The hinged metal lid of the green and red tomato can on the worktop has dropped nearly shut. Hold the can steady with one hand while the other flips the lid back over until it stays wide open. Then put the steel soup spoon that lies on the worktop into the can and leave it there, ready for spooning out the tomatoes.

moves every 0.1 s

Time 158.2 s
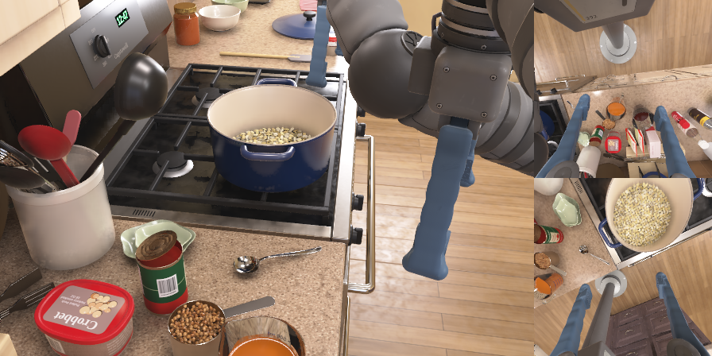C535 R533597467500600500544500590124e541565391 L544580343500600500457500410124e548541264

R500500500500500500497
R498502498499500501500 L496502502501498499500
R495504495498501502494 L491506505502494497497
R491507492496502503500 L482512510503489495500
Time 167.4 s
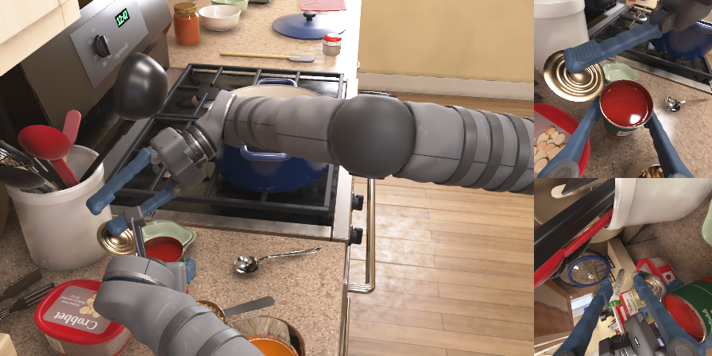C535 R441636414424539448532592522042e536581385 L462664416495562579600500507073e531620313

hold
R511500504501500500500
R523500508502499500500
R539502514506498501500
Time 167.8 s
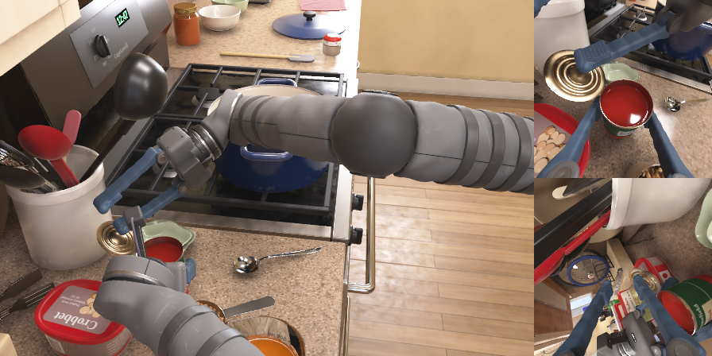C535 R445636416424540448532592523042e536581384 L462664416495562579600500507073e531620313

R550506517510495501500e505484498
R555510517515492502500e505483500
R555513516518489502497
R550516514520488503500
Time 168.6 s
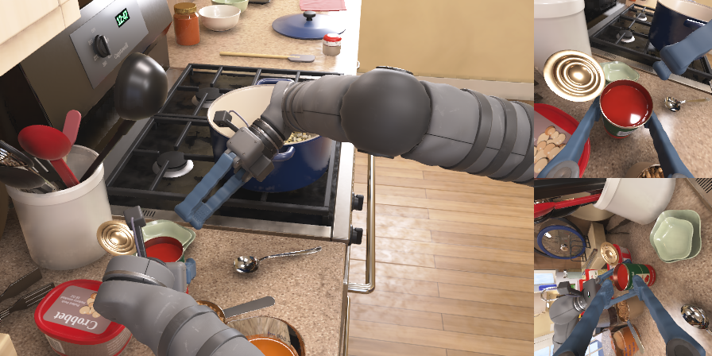C535 R474644424432555451517577562039e538573384 L462664416495562579600500507073e531620312

R532518507521484502497
R530518507520484502500
R529518507520483502500e502494503
R528518507519483502500e502494503
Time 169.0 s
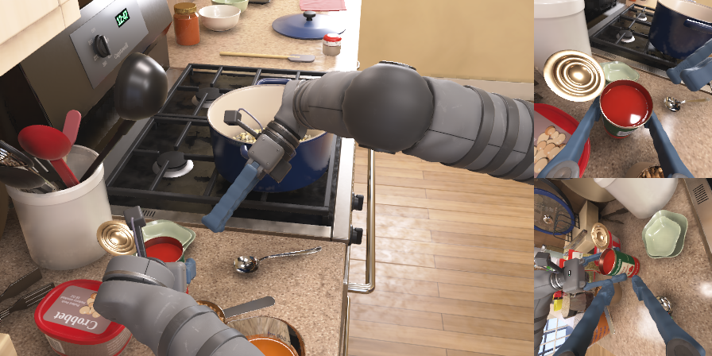C535 R483650427439564453503561579036e539572384 L462664416495562579600500507073e531620313

R527517507519483502500
R526518507518482501500
R525517507518482501497
R526518507518481501500
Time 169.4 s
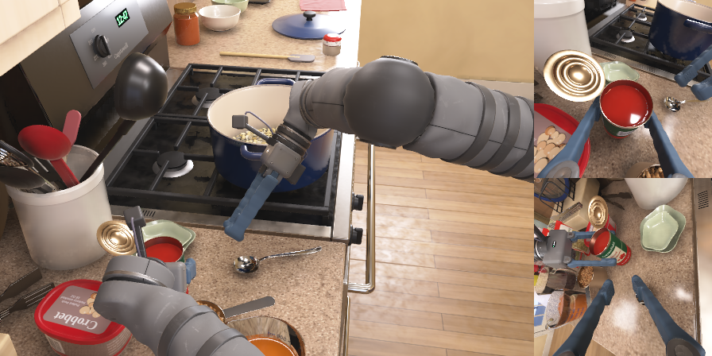C535 R491655429447572455486544588036e539571384 L462664416495562579600500507073e531620312

R526517507517481501500
R526517507517481501496
R526517508516481500500
R527517509516480500500
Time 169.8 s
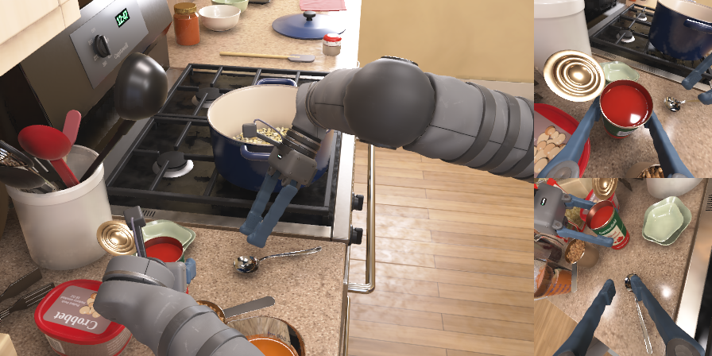C535 R499661431454579459467528590031e539571384 L462664416495562579600500507073e531620312

R527517510515480500500
R528515511514480500500e500497505
R528513512513482500500e500496507
R526510512510485500500
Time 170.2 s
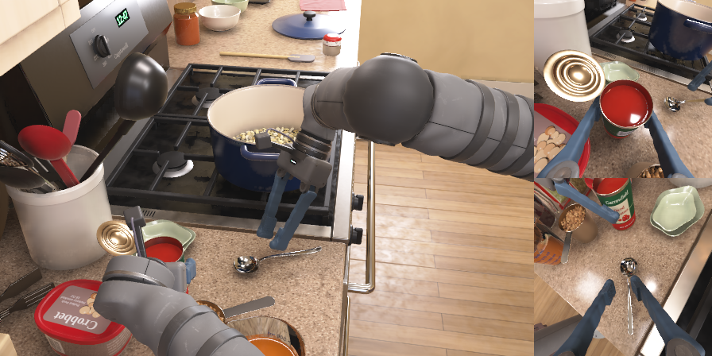C535 R508665435462585463448514585031e539571385 L462664416495562579600500507073e531620312

R522507512507489500500
R515504508
R509502505502497499500
hold
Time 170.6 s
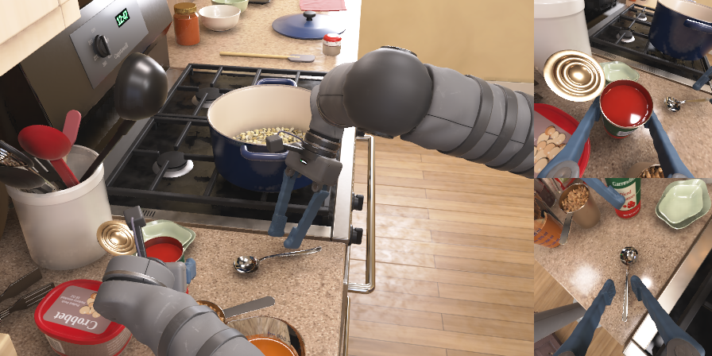C535 R513667437465586464442511581031e539570388 L462664416495562579600500507073e531620312

hold
hold
hold
hold
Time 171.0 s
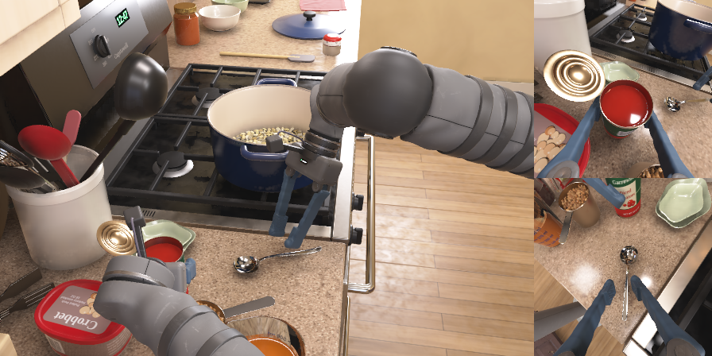C535 R513667437466587464442511581031e539570388 L462664416495562579600500507073e531620312

hold
hold
R501510500500499500495
R501519500
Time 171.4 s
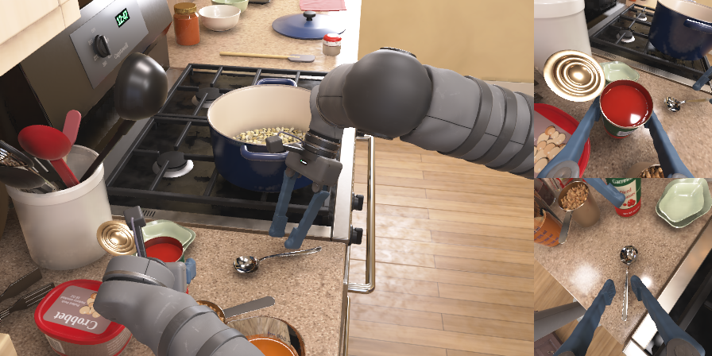C535 R513668437466587464442511581031e539570388 L462664416495562579600500507073e531620313

R502525500
R501524500500499501500
R501521500
R500518500
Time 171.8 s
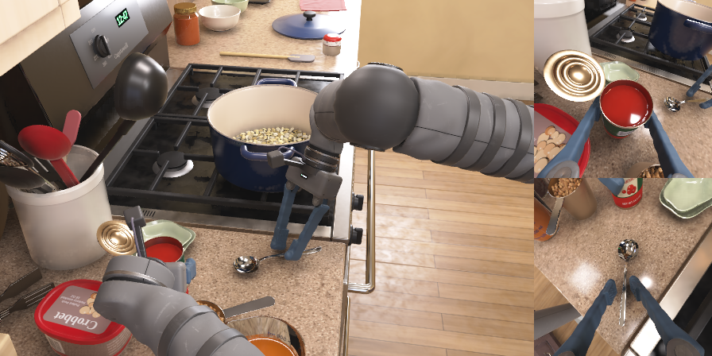C535 R513675437466586463441511580026e537575390 L462664416495562579600500507073e531620312

R500513500501500500500
hold
R501505500500500499475
R500505500500500499500
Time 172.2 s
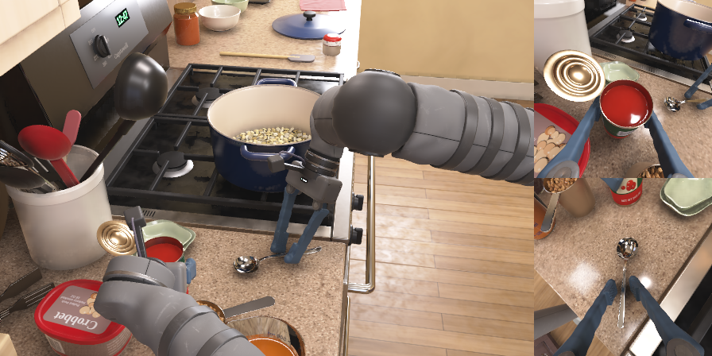C535 R513677437465587464441510580025e536577389 L462664416495562579600500507073e531620313

hold
hold
hold
R502504498
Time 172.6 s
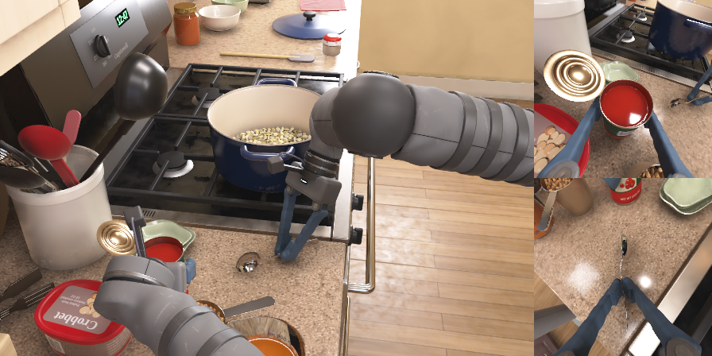C535 R513677438465587465441509580002e536577389 L462664416495562579600500507073e531620312

hold
hold
hold
hold
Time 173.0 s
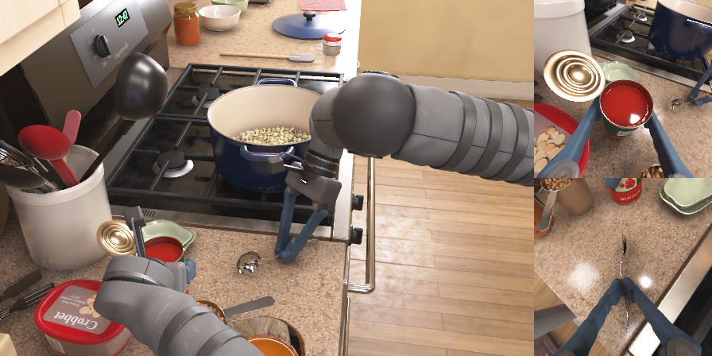C535 R513677438465587464441510580001e536577389 L462664416495562579600500507073e531620312

R501496496501496502500
R501489493502492504500
R500480490504487508500
R498473490506484511500
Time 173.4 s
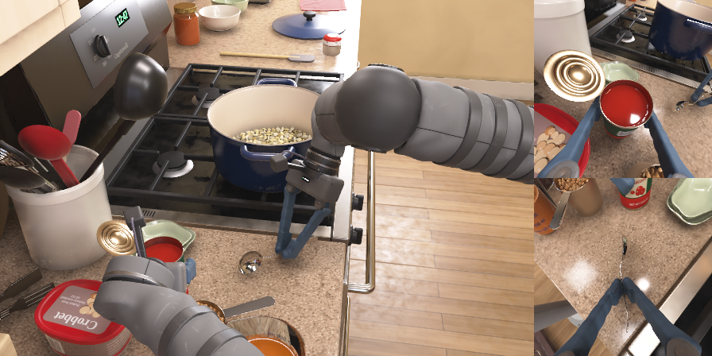C535 R513674436464586464434504575001e537575388 L462664416495562579600500507073e531620312

R496472490507481512500e511471495
R494472490508480513500e512471496
R492474491509479514500
R491475492509479514500
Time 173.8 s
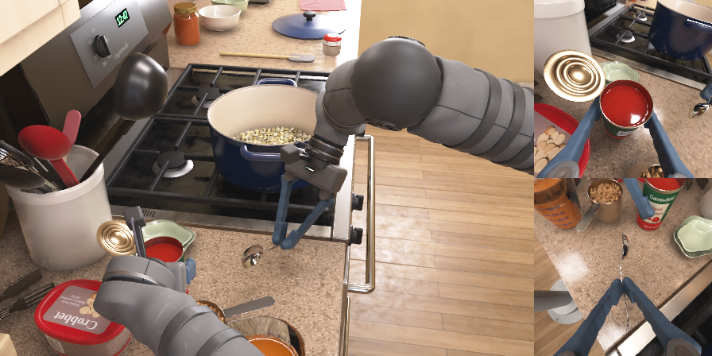C535 R512666432460584463420488559001e541566387 L462664416495562579600500507073e531620312

R490477492510479514500
R489478493510479514500
R489479493510479515500
R488479493510480515500
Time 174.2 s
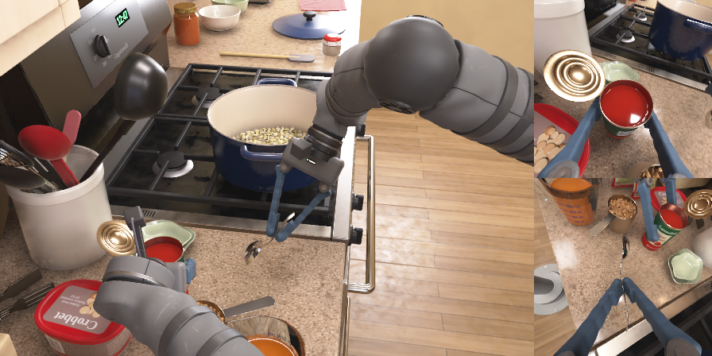C535 R508659430456582463412470537001e544560385 L462664416495561579600500507073e531620312

R488480494510480515500
R487481494511480515500
R487482494512480515500
R487482494512480515500
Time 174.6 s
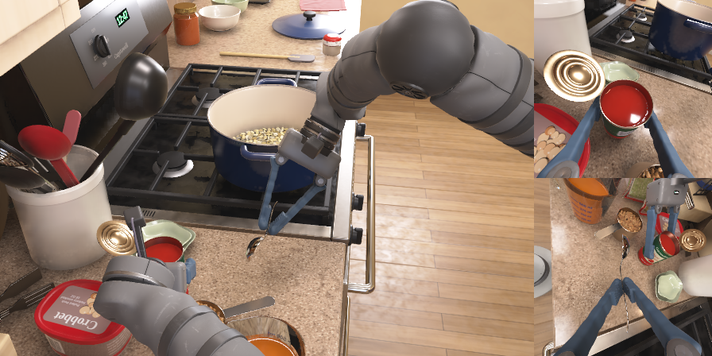C535 R504653428451579462413452513001e546555385 L462664416495561579600500507073e531620312

R487482494512481514500
R486482495512481514500e510486500
R486483495512481514500e509486500
R485483495513481515500e509487501
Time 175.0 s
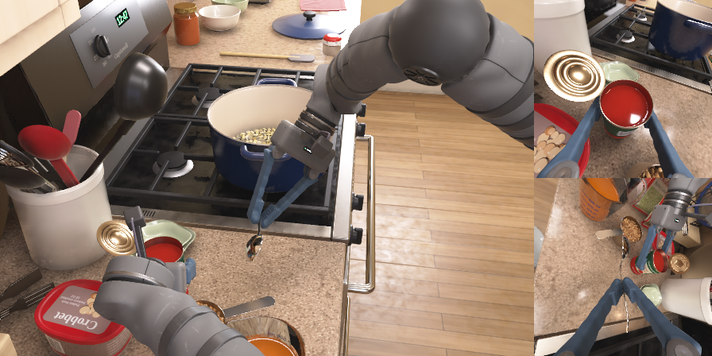C535 R500647427447576462421440489001e549551384 L462664416495561579600500507073e531620312

R486484495513481515500
R485484494513482515500
R485485495514482515500
R485485495514482515500
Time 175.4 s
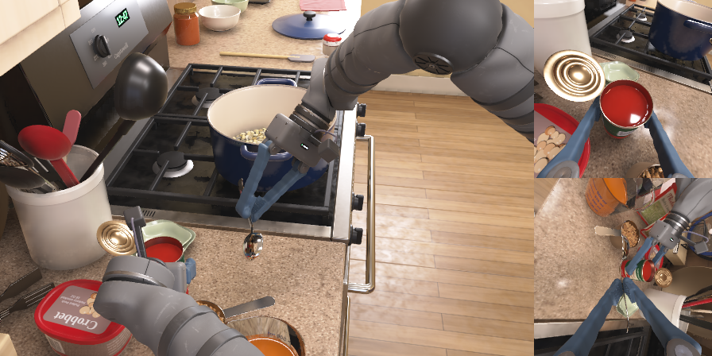C535 R495643425443573462436431465001e552548384 L462664416495561579600500507073e531620312

R485485495515482515500
R485485495514483515500
R484485495515483515500
R484485495515483514500
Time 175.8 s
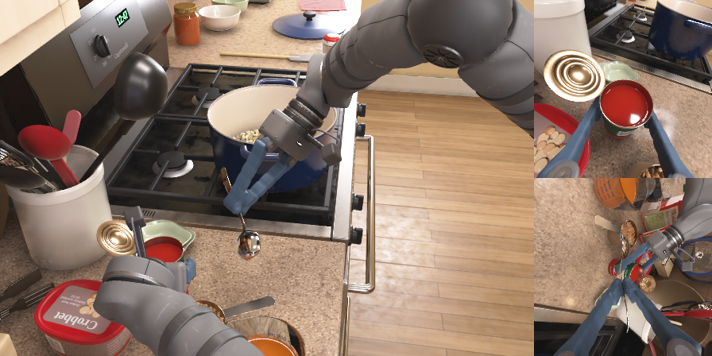C535 R491638423439569462456430443001e553546383 L462664416495561579600500507073e531620312

R484485495515483514500
R483486495515483515500
R483487495516484515500
R483487495516484515500e504495500
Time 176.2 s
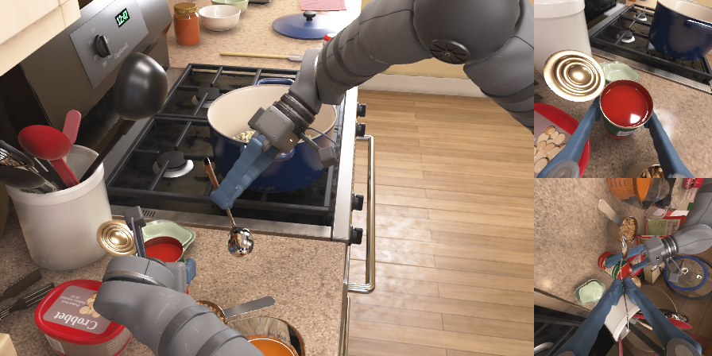C535 R485634422435566462479436426001e554545383 L462664416495562579600500507073e531620312

R483487495516484515500e504495499
R483487495517484515500e504496500
R482487495517485515500e503497499
R482487494517485515500
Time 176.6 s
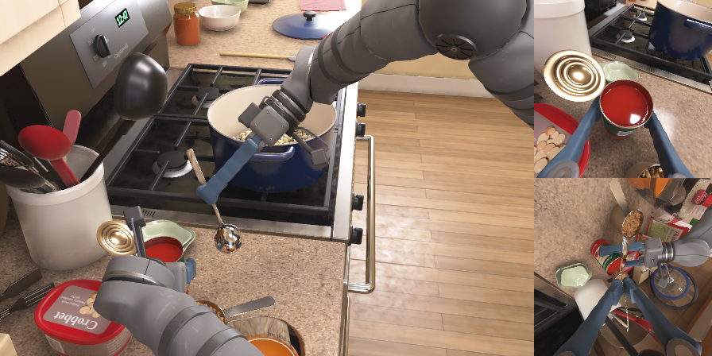C535 R480630420431562462502449414001e555544382 L462664416495562579600500507073e531620312

R482488494517485514500
R482488494517486514500
R481489494518486514500e503497501
R480489493518486515500e502497502
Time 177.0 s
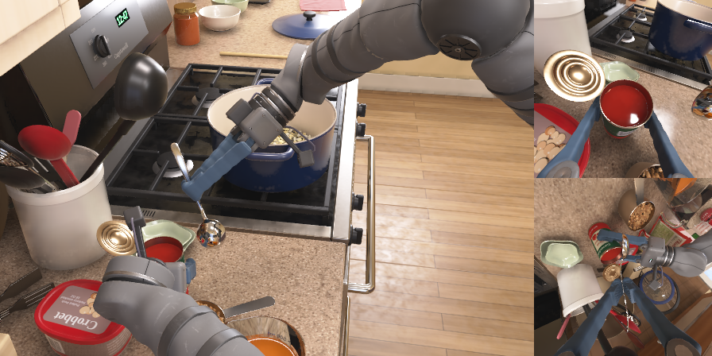C535 R474626418428559462523468408001e556543381 L462664416495561579600500507073e531620312

R480489493518486515500e501498501
R479490493518486515500e499501498
R478491492519487514500e499501499
R477492491519487514500e499501500
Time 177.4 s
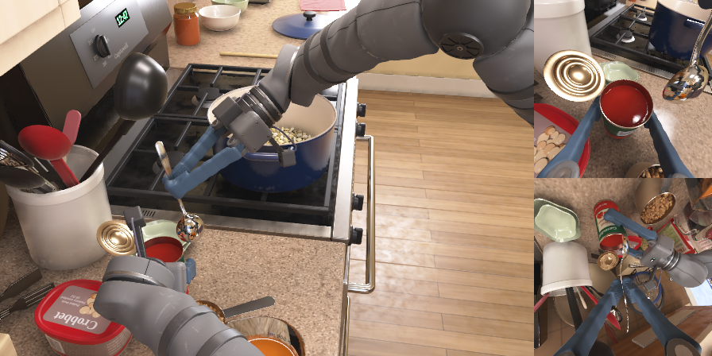C535 R468623416425555463540492409001e556543382 L462664416495562579600500507073e531620312

R476493490518488514500e498503499
R476495489516489513500e496505498
R478499488513492510500e496505500
R480502488510494507500e496505499
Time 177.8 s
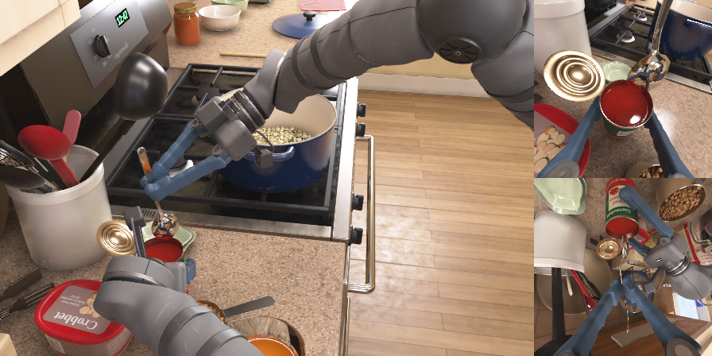C535 R460622412422551463550513414001e555544381 L462664416495561579600500507073e531620312

R486503492
R492502495
hold
hold
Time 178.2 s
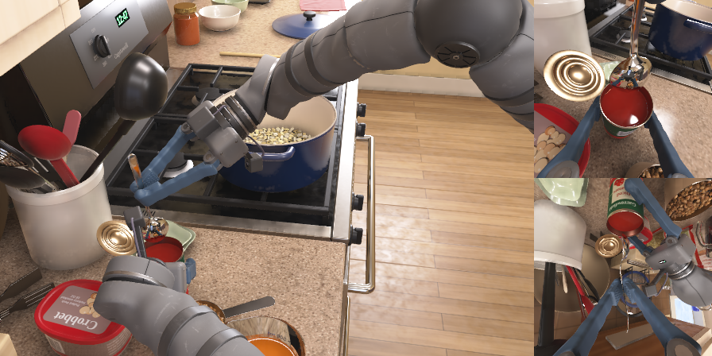C535 R457623411422550463551517416001e554545381 L462664416495562579600500507073e531620312

hold
R499509500
R499519500
R499527499
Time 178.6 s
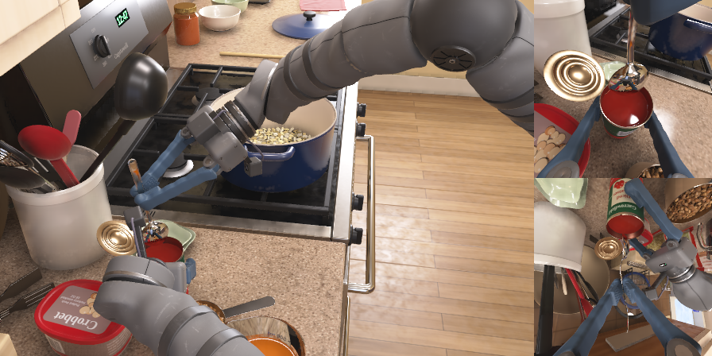C535 R457626411422550463551517416001e554546381 L462664416495562579600500507073e531620312

R500530500
R500528500e490512506
R501526500
R502524501
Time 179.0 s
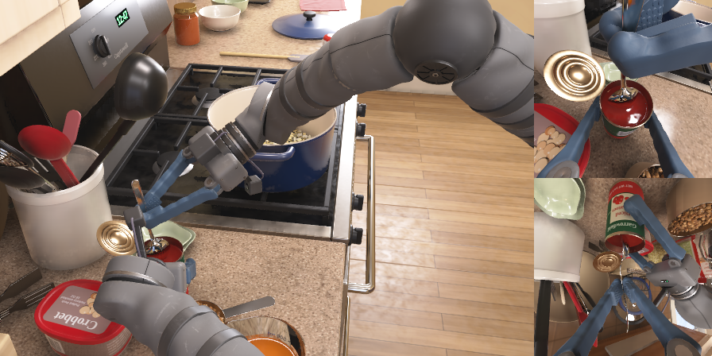C535 R457634411422550463551517416001e550550383 L462664416495562579600500507073e531620312

R503523501
R503523501
R503523501
R503524501
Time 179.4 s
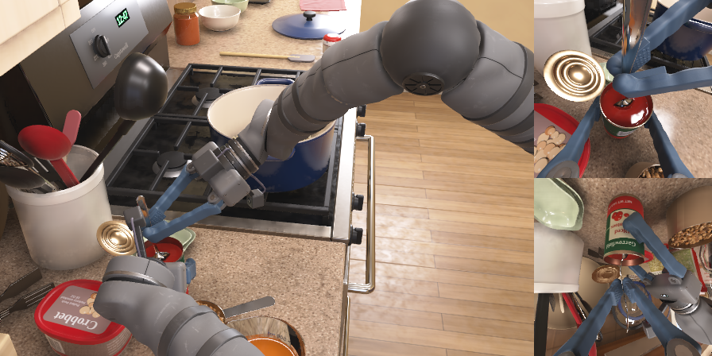C535 R458642411422550463551517416001e547554384 L462664416495562579600500507073e531620312

R503524502
R503523502e490517500
R503521502e490520494
R503515501e492517492
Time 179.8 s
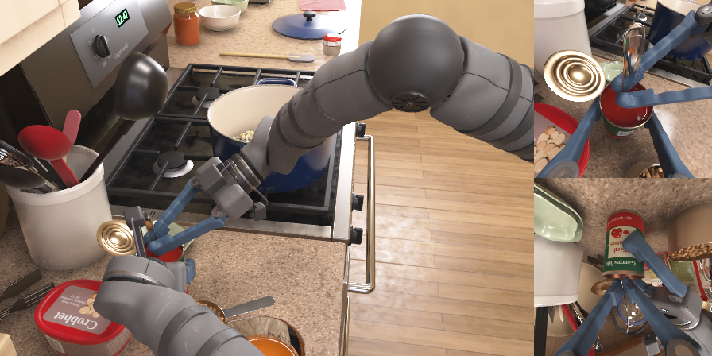C535 R459649412422550463551517416001e544559384 L462664416495562579600500507073e531620312

hold
hold
R500501500
hold
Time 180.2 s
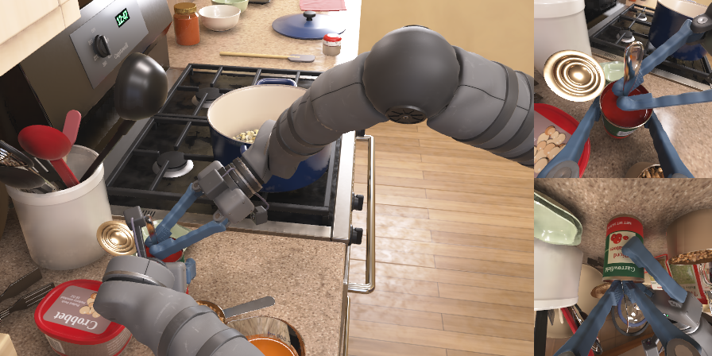C535 R459650412422550463551517416001e543562383 L462664416495562579600500507073e531620312

hold
hold
hold
R500500500500500500513 L500500500500500500520
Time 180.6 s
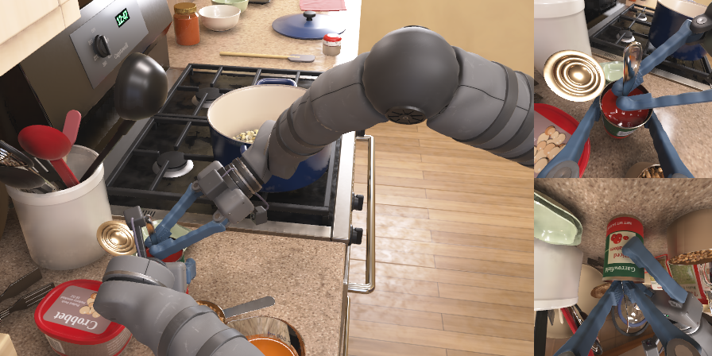C535 R459650412422550463551517416001e543562383 L462664416495562579600500507073e531620312

hold
hold
hold
hold
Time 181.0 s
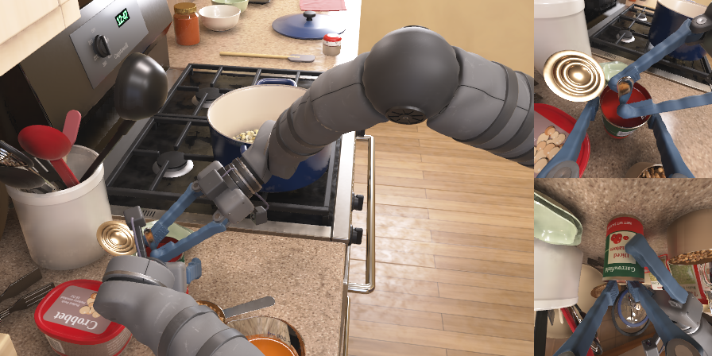C535 R459650412422550463551517416019e543562383 L462664416495562579600500507093e531620313

hold
R501499500 L499499499
R505494502 L500493492
R510487505500500500506 L500486483
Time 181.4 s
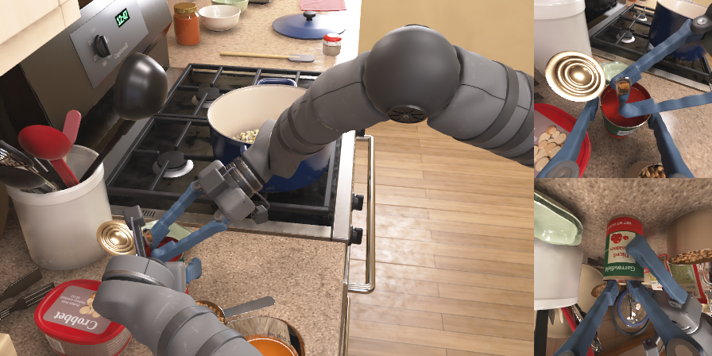C535 R460649412422550463551517416019e543561383 L462663415495562579600500507093e530620312

R516481508 L502479473
R520477512500500500510 L503474466
R524477517497502499500 L504470463
R528477522494504497506e513475518 L503468462
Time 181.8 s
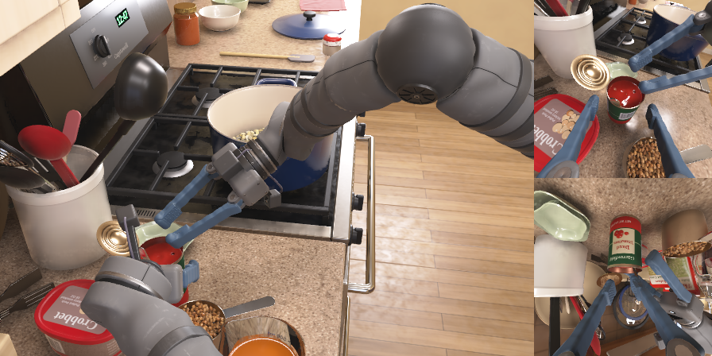C535 R466643416422550463550516415033e546556383 L463655405494562579600500507093e526620297

R532478528491506496500 L503463463
R535478531489506495503 L503458465
R534480531489506495500 L503454467
R530483528490506495500 L502454471
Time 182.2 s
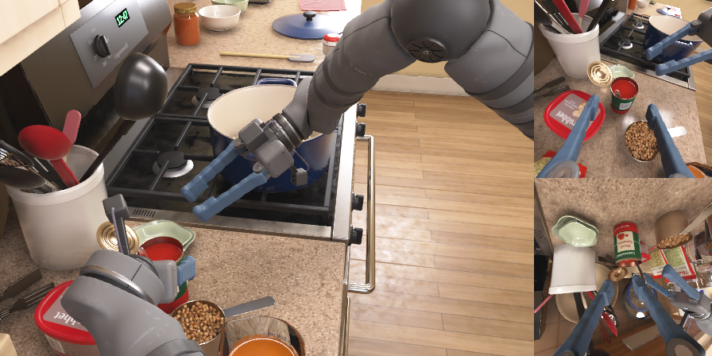C535 R476636425422550463545504411038e551548391 L463642394494562579600500507093e523615283

R524486522492505496500 L502461477
R518490517494503497500 L502470483
R511493510496502498500 L501481489
R506497506498501499503
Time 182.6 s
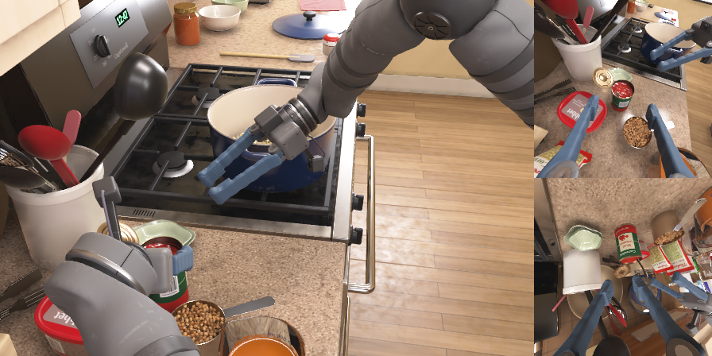C535 R482633430422550463541497409038e554544396 L464633389495562579600500507093e523610277

hold
hold
hold
hold
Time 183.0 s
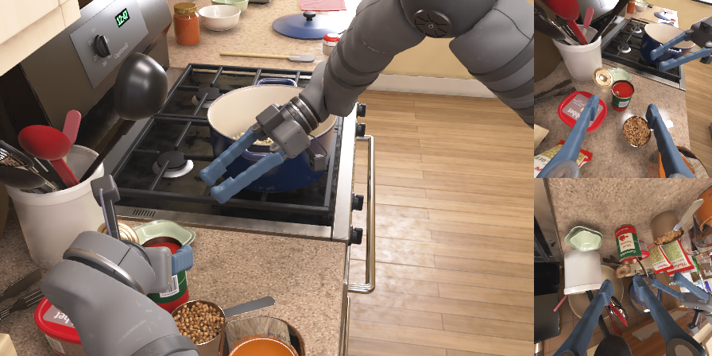C535 R482633431422550463541497409041e554544396 L464632388495562579600500507093e523610277

hold
hold
hold
hold
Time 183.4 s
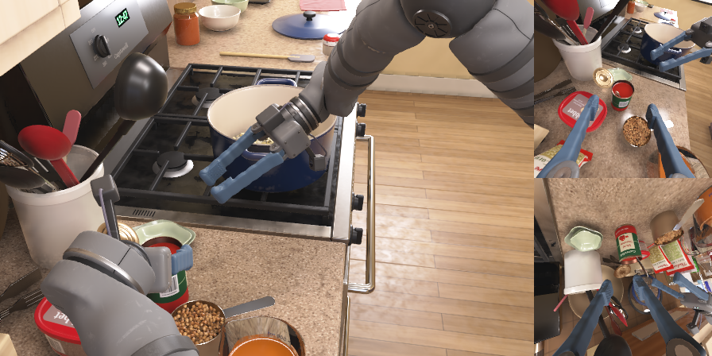C535 R482633431422550463541497409041e554544396 L464632388495562579600500507093e523610277

hold
hold
hold
hold
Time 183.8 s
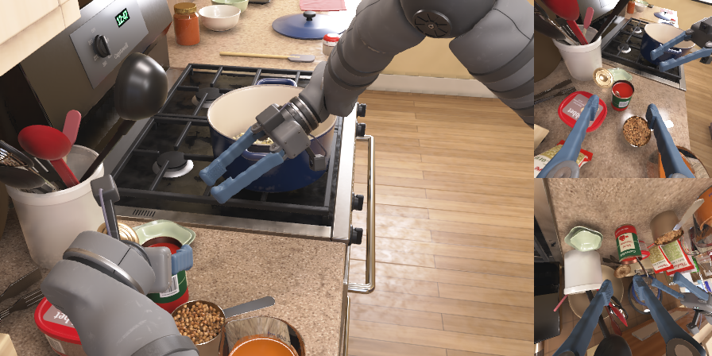C535 R482633431422550463541497409041e554544396 L464632388495562579600500507093e523610277

hold
hold
hold
hold
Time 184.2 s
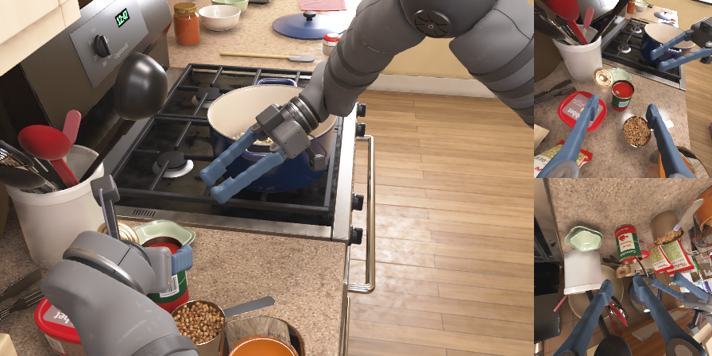C535 R482633431422550463541497409041e554544396 L464633388495562579600500507093e523610277

hold
hold
hold
hold
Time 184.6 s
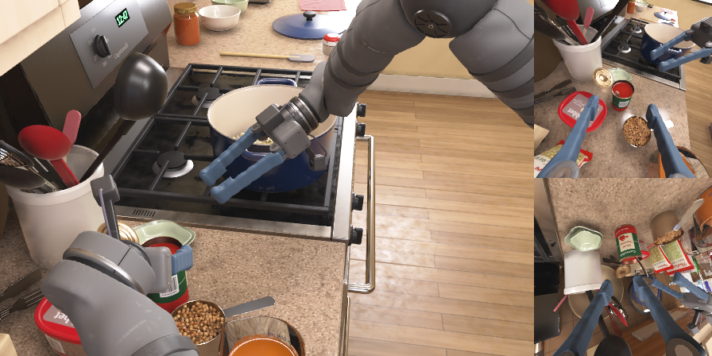C535 R482633431422550463541497409041e554544396 L464633388495562579600500507093e523610277

done
